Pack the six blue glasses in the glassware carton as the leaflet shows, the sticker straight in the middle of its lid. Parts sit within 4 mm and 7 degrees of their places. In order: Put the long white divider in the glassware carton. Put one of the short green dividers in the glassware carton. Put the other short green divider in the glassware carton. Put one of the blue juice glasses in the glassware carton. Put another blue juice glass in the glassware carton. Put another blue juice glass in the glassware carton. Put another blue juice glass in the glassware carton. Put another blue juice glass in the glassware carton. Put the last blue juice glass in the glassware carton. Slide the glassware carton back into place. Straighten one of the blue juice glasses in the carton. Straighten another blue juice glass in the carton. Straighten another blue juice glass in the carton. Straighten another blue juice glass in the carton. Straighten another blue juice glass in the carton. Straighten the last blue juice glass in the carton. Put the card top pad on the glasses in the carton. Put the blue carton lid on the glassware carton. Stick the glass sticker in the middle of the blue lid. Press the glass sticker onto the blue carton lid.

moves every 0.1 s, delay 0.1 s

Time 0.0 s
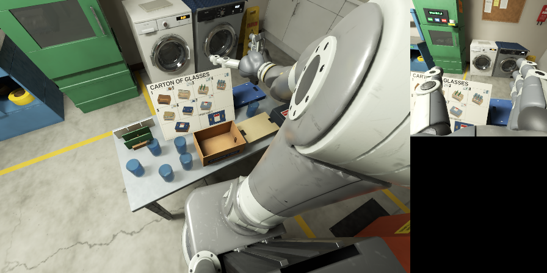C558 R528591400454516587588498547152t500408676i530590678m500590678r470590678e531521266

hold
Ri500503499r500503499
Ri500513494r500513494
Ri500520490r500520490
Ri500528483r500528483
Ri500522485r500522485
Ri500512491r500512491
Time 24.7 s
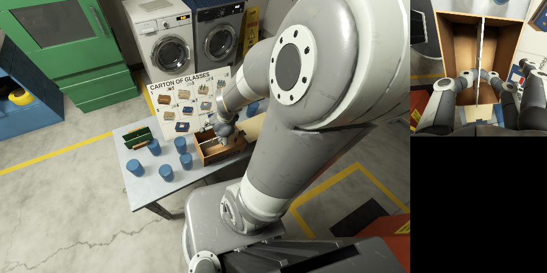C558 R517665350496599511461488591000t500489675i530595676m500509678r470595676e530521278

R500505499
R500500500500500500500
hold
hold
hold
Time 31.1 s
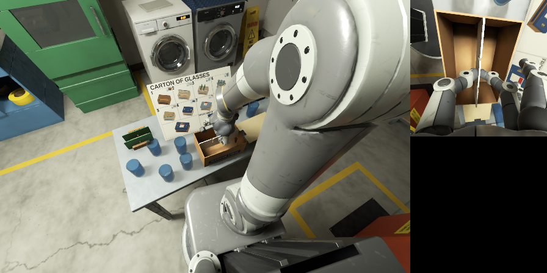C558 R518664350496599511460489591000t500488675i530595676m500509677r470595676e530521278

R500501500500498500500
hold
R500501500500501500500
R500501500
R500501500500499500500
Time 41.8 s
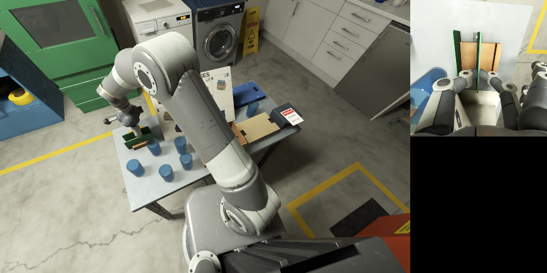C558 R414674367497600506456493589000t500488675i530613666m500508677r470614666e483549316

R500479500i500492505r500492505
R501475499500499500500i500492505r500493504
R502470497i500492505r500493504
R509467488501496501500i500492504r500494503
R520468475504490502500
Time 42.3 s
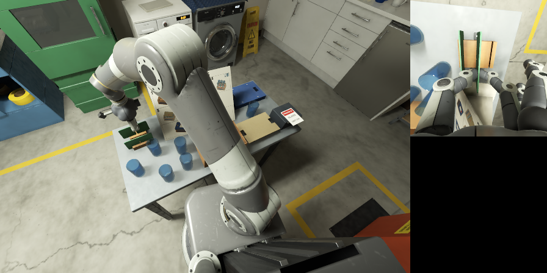C558 R415661366497600506455493589000t500488675i530601673m500508677r470603673e487544312

R531471469507486503500r500496502
R538474470509486504500i500498501r500496502
R543477475510486504500
R548480481511486503500
R553483487511486502500
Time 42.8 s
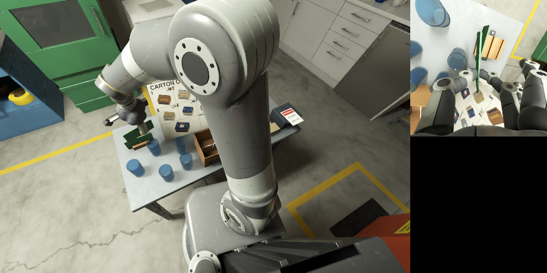C558 R431646352487597519436477574000t500488675i530595676m500508677r470596676e509526291

R558488495509485501500
R560492502508485499500
R560496509506485497500
R559499512503485495500
R556501512499485494500
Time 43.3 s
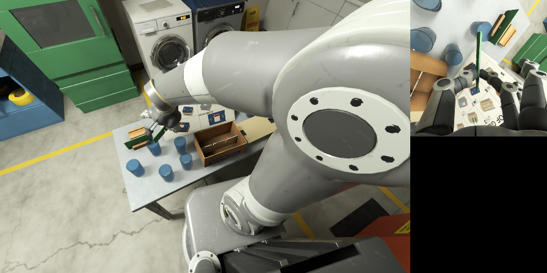C558 R463640351478593531419465548000t500488675i530595676m500508677r470596676e530521267

R555502511497485493500
R556503511495485492500
R558504510493484491500
R560506508491484490500
R559507506489484491500
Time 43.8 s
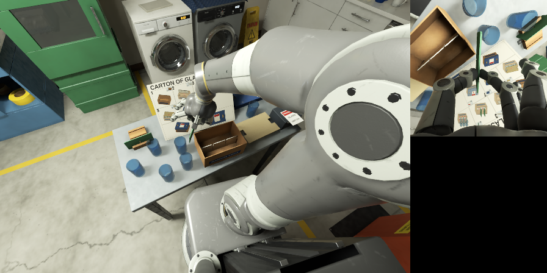C558 R494641357482596519405477523000t500488675i530595676m500508677r470596676e535521265

R555507504490485492500
R550508503492486493500
R539507500495489495500
R528506500497493497500
R515503500498496498500
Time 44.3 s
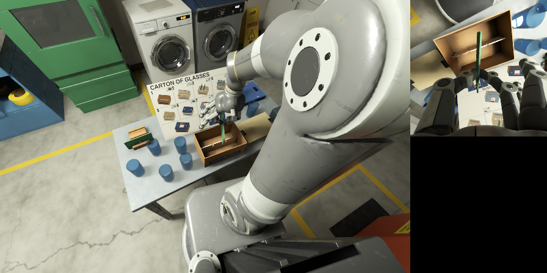C558 R522645357490599501401490499000t500488675i530595676m500508677r470596676e532521274

hold
hold
hold
R501504499
R501508498
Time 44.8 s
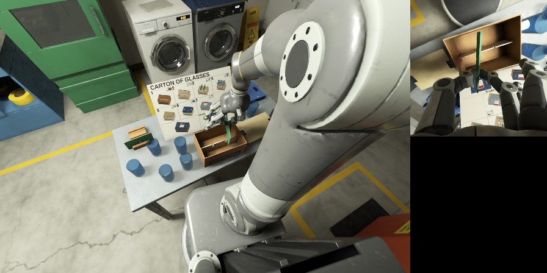C558 R526646357491600499400491495000t500488675i530595676m500508677r470596676e532521276

R501509498
R500509499501499501500
R499508500501495501500
R499507500500490500500
R498507500500486500500
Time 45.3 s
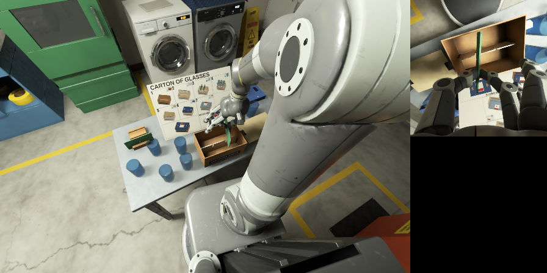C558 R526650357491600499401491492000t500488675i530595676m500508677r470596676e531521279

R498508500500483500500
R498509500500485500500
R498510500500488500500
R499510500500493500500
R500509500500497500500
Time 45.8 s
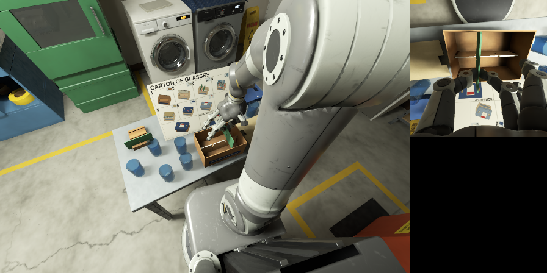C558 R525655357492600497407491466000t500488675i530595676m500508677r470596676e529522284

R501508500
R500508500
R500511499
R500515499
R500518500
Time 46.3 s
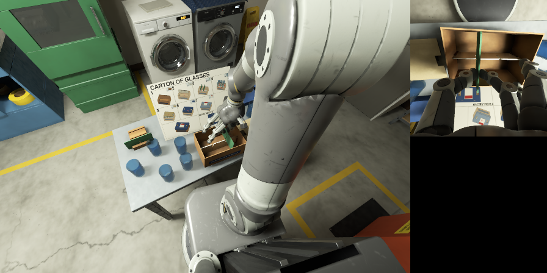C558 R525660357492600496407491463000t500488675i530595676m500508677r470596676e527523288

R500518500
R500517500
R500516500
R500513500501500499500
R500510500501500498500
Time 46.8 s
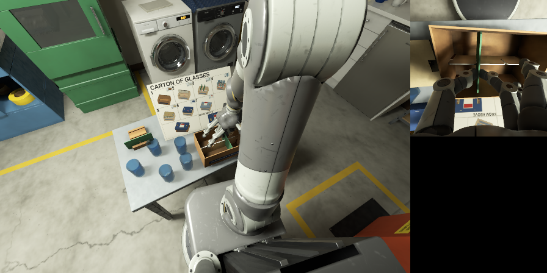C558 R525670357492600496407491463000t500488675i530595676m500508677r470596676e525525296

R499508499501500497500
R500507499501500498500
R500504500501500499500
hold
hold
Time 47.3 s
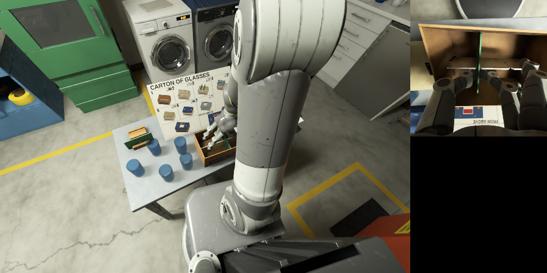C558 R525674356495600498407495463000t500488675i530595676m500508677r470596676e523526299

Rt500509496m500487494r500499500
Rt500503499m500495498
Rt500499500m500501500r500501500
Rt500498500m500502500r500501500
Rt500497500m500503500
Rt500496500m500503500
Rt500495500i500514492m500505500r500514492
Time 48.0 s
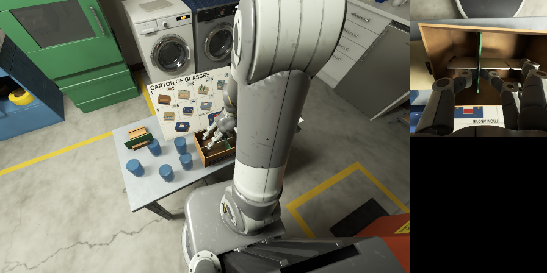C558 R525674356495600498407495463002t500486675i530595676m500511678r470596676e523526299

Rt500497500i500519489r500521487
Ri500520488r500520487
Ri500517488m500502500r500515489
R500500500500500499500i500512491r500510492
R500498500501500497500
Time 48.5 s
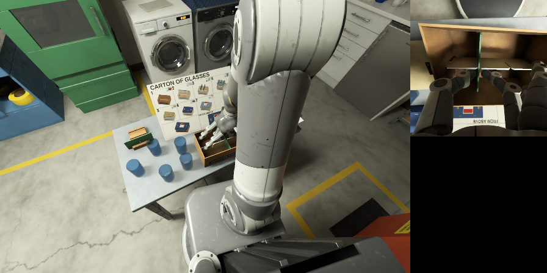C558 R525674356495600498407495463011t500482675i530616664m500516678r470617663e523526299

R499495500502500496500i500504497r500504497
R499488499501500497500r500502498
R500481499
R501474500i500502498
R499469500i500502498
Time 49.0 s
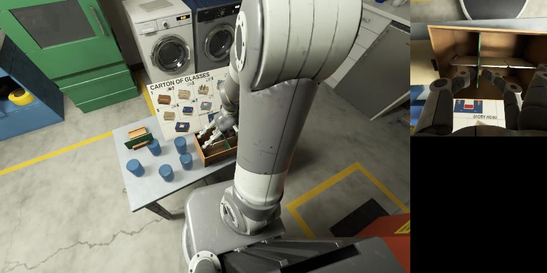C558 R525669356500600500407500463012t500482675i530623659m500517678r470624658e523524293

R491469499501504500500
R481472497503509502500
R464480494506515505500i500503497
R450487491508520508500
R443493491510521511500
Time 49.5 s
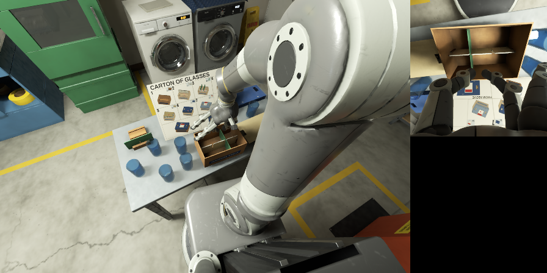C558 R516654355496600505403498476012t500482675i530623659m500517678r470624657e530521277

R441496490510521512500
R443498490508521512500
R446499491506519512500
R449500492504518511500
R450500492501517510500
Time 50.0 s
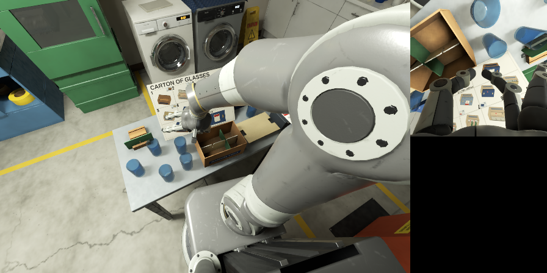C558 R485652351483595525403479514012t500482675i530623659m500517678r470624657e532521268

R450501494499516508500
R449502495497516506500
R448502496495517505500
R445503497492519503500
R441504499489521500500
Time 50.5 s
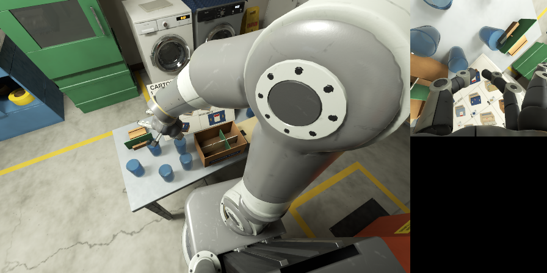C558 R457652347481594529416469545012t500482675i530623659m500517678r470624657e523521276

R438507503487521498500
R438509506487521497500
R444510510488521497500
R450511513490519498500
R461511513494515499500
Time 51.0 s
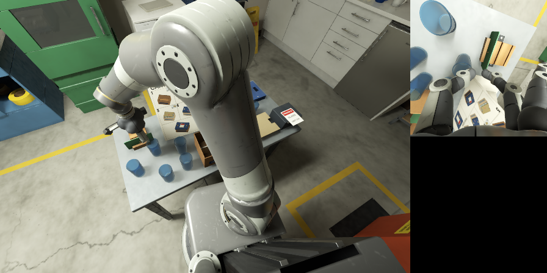C558 R425656349494599512441487580012t500482675i530623659m500517678r470624657e498532297

R473510512497511500500
R486505507499506501500
hold
hold
hold
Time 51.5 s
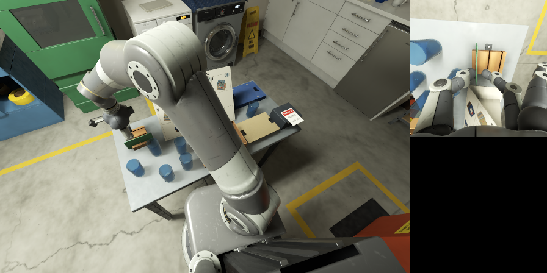C558 R412660354497600505456494590012t500482675i530623659m500517678r470624657e486541305

hold
R500510500t500498500m500501500
R500520500
R500523500
R500518500501499500500
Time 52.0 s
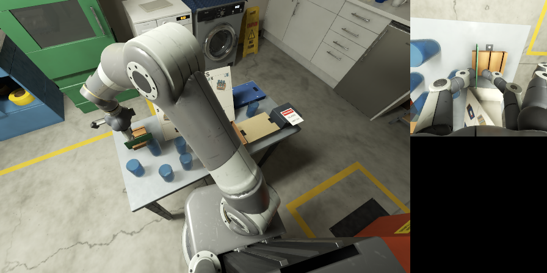C558 R412665354497600506456494589013t500481675i530623659m500517678r470624657e484542306

R501514500
R501512500
R501512500
R500510500
R500506500
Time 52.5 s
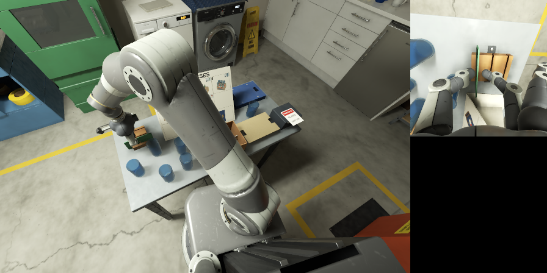C558 R412673354497600506455493589014t500480675i530623659m500518678r470624657e481545308

hold
hold
hold
Rt500504500i500502498m500495500
hold
Rm500495500
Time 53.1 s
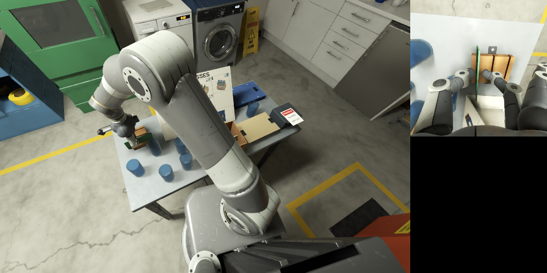C558 R412675354497600506455493589013t500480675i530622659m500517678r470624657e481545308

Rt500504500m500495500
Rt500504500m500495500
Rm500495500
Rt500504501m500496500
Rt500502499m500496498
